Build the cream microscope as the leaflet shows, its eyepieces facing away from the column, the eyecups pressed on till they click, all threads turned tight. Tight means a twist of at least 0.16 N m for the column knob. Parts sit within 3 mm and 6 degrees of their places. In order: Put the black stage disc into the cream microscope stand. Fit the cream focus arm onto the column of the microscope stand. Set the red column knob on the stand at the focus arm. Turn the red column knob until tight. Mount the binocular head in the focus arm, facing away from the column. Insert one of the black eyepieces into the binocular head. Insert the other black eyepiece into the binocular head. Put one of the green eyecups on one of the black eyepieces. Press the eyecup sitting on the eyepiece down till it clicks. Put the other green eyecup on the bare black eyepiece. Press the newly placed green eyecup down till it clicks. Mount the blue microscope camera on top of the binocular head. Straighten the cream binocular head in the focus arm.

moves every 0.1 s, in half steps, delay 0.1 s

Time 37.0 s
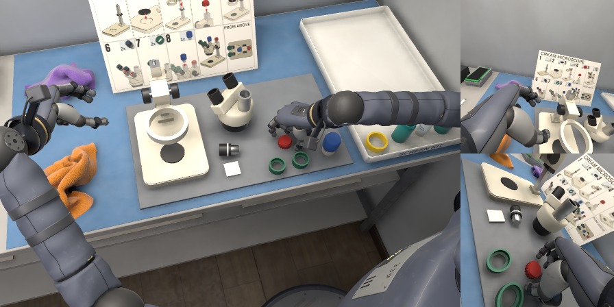C559 R538713388500600500419500559034t515513624i515581625m506543574r490540566l479539559e639673380 L435658369563567539553500415056t515488624i524418625m507418625r490460566l479461559e457669274

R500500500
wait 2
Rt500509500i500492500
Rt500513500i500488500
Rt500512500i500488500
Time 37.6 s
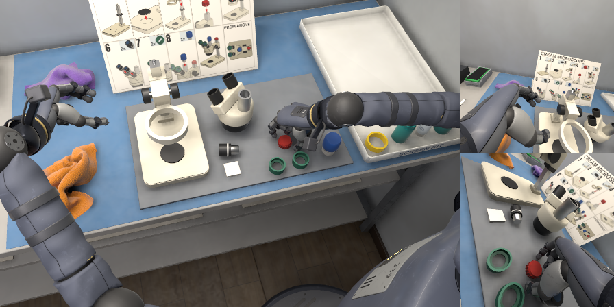C559 R538714388500600500419500559024t515520624i515574625m507543574r490540566l479539559e639673380 L435658369563567539553500415056t515488624i524418625m507418625r490460566l479461559e457669274

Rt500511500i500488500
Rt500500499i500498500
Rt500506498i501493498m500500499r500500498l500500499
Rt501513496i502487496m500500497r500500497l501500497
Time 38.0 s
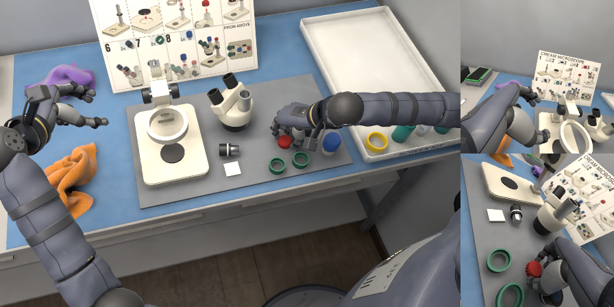C559 R538714388500600500419500559018t515523624i515569626m507543574r490540566l479539559e639673380 L435658369563567539553500415056t515488624i524418625m507418625r490460566l479461559e457669274

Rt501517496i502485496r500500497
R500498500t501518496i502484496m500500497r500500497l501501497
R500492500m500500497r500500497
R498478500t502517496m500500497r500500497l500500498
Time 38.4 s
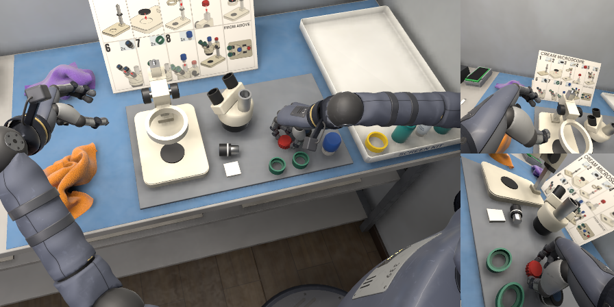C559 R538713388500600500419500559016t515525624i515569625m507544570r490540562l479540556e639673380 L435658369563567539553500415056t515488624i524418625m507418625r490460566l479461559e457669274

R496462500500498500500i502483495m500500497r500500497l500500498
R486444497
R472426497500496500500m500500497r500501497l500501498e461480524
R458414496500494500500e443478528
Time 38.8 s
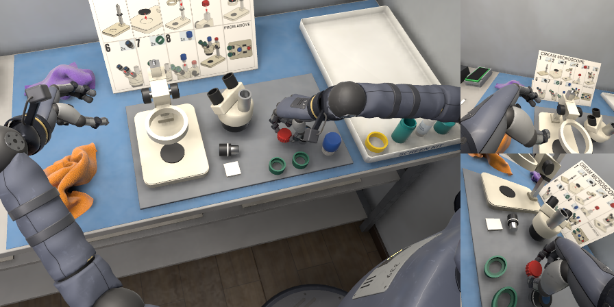C559 R535701387500600500418500557016t515525624i515569625m507544566r490540559l479540553e634670384 L436658369563567539553500415056t515488624i524418625m507418625r490460566l479461559e457669274

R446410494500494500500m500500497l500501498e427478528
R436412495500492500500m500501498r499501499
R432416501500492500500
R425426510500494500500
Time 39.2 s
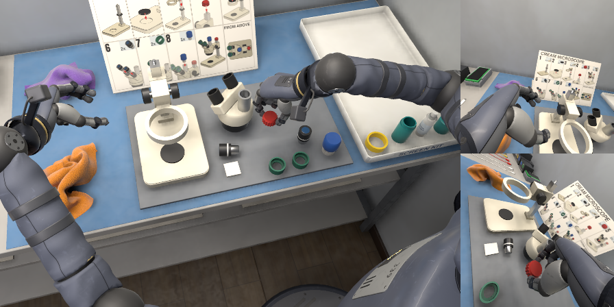C559 R522682387500600500415500553017t515525624i515569625m507544563r490541557l478541551e616664389 L435658369563567539553500415056t515488624i524418625m507418625r490460566l479461559e457669274

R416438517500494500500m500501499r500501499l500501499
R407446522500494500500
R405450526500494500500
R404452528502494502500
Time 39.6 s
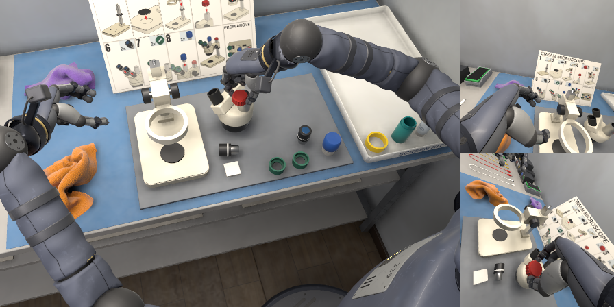C559 R502670391501600499413501549017t515525624i515569625m507545562r490542556l478542551e595657390 L435658369563567539553500415056t515488624i524418625m507418625r490460566l479461559e457669274

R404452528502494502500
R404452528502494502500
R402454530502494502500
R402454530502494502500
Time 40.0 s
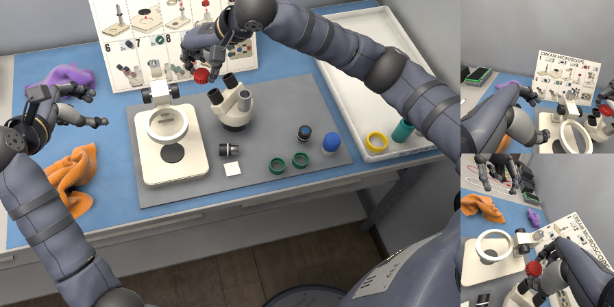C559 R481659398500600500410500544017t515525624i515569625m507545562r490542556l478542551e575646386 L435658369563567539553500415056t515488624i524418625m507418625r490460566l479461559e457669274

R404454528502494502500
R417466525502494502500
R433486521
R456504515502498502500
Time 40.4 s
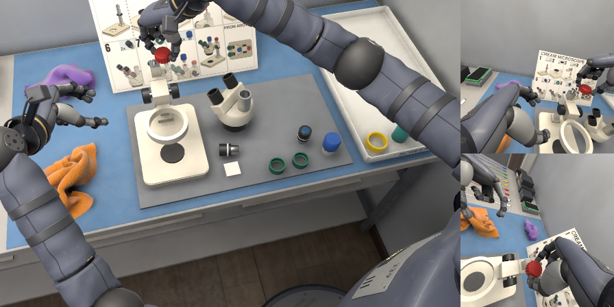C559 R463652403500600500409501540017t515525624i515569625m507545562r490542556l478542551e558633376 L435658369563567539553500415056t515488624i524418625m507418625r490460566l479461559e457669274

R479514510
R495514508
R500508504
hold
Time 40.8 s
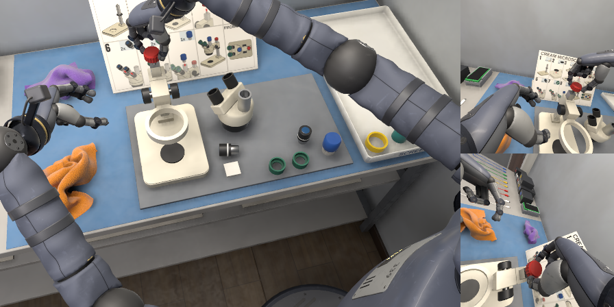C559 R460655404500600500408500540017t515525624i515569625m507545562r490542556l478542551e555632374 L435658369563567539553500415056t515488624i524418625m507418625r490460566l479461559e457669274

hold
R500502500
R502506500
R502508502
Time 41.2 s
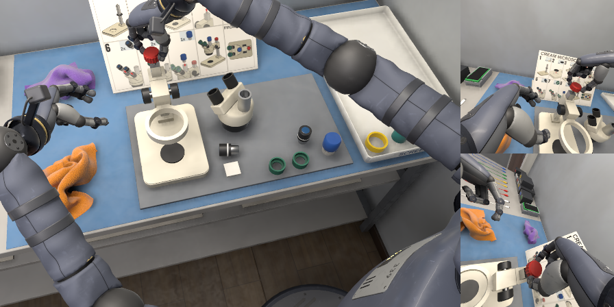C559 R460655404499600500408499540017t515525624i515569625m507545562r490542556l478542551e556633374 L435658369563567539553500415056t515488624i524418625m507418625r490460566l479461559e457669274

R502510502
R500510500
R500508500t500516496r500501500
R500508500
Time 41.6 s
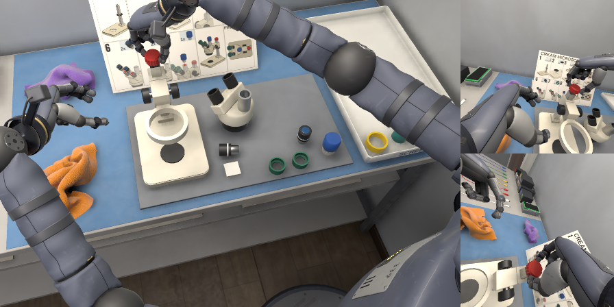C559 R460657404500600500408499540017t515525624i515569625m507545562r490542556l478542551e556634374 L435658369563567539553500415056t515488624i524418625m507418625r490460566l479461559e457669274

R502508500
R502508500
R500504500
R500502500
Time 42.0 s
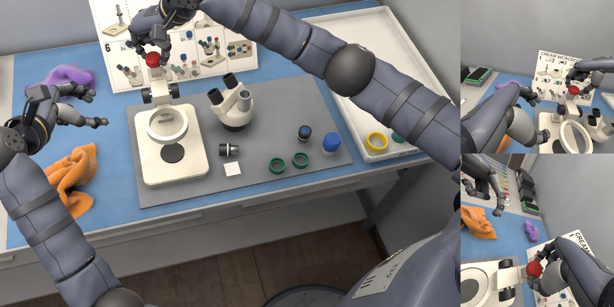C559 R461659404499600500408499540017t514525624i515569625m507545562r490543556l478542551e556635375 L435658369563567539553500415056t515488624i524418625m507418625r490460566l479461559e457669274

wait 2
Rt501508498i501493498m500500501r500500501l500500501
Rt500496500i500504500m500500502r500499502
Rt498495500i502504500m500500503r500499502l500499502
Rt492498500i508502500r500499502l501499502
Rt485503500i514497500m500500502r500500502
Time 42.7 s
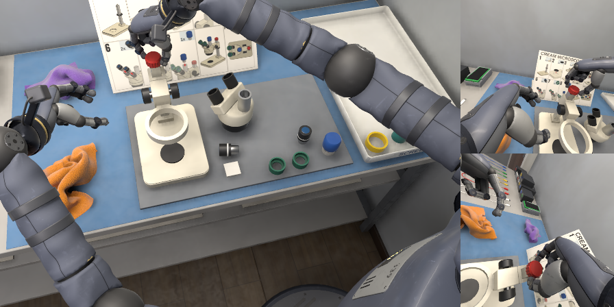C559 R461659404500600500408500540023t513521624i516572625m507545565r490542558l478541552e556636374 L435658369563567539553500415056t515488624i524418625m507418625r490460566l479461559e457669274

Rt483508500i516492500m500499502r500500502l501500502
Rt488509500i511491500
Rt498511500i502490499m500500502r500500501
Rt508514499i494487497r500500501
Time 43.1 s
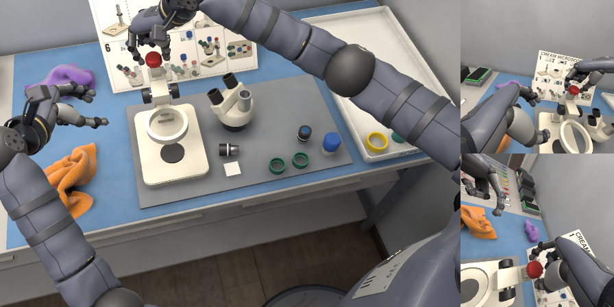C559 R461659404499600500408499540011t495528624i534564625m507544567r490542560l479541554e556636374 L435658369563567539553500415056t515488624i524418625m507418625r490460566l479461559e457669274

Rt512515499i491486496
Rt514509500i493489497
Ri493489497r500500501l500500501
R500500498500500498500t514509499i493489496
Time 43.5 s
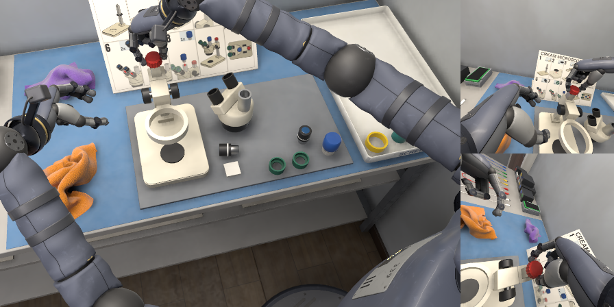C559 R461659404499600500408499540008t499531625i531563625m507545568r490542561l479541555e556636375 L435658369563567539553500415056t515488624i524418625m507418625r490460566l479461559e457669274

Rt514510498i492488495m500500501
R500500498t514511497i491488495
Rt514512496i491488495
Rt514514495i493487495
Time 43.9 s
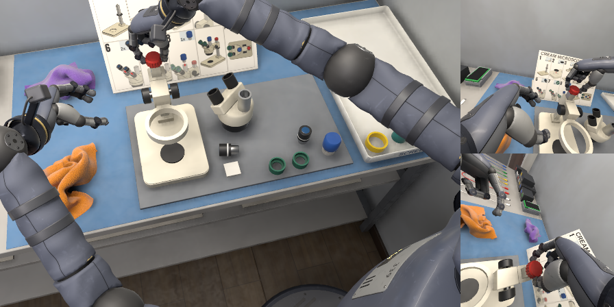C559 R460659404500600500408500540014t505527625i524566626m507545569r490542562l478541555e556635374 L435658369563567539553500415056t515488624i524418625m507418625r490460566l479461559e457669274

Rt513516495i495486495
Ri497485496
Rt503499500i497501500
Rt501496500i499504500
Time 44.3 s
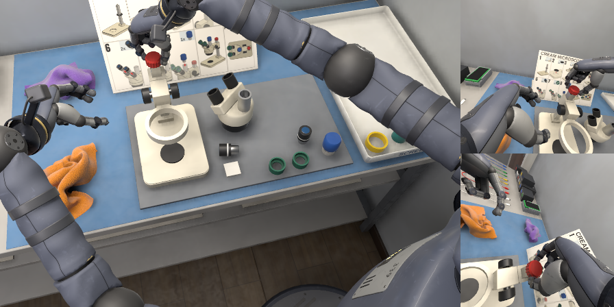C559 R461659405500600500408500540017t514525625i516569625m507545569r490542562l478541555e556635374 L435658369563567539553500415056t515488624i524418625m507418625r490460566l479461559e457669274

Rt500496500i500504500
Rt495498500i505502500
Rt487502500i512498500
Rt483507500i516493500
